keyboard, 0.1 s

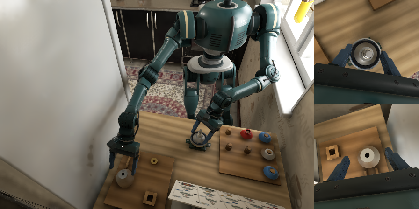R -185 720 316, -18 79 -59, -96 0 29, 88. L 161 751 482, -42 85 -32, -57 3 82, 70. Base. Camera 820, -4 73 68, 100 6 0

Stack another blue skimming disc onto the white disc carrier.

L> d14 r8 i1 q2
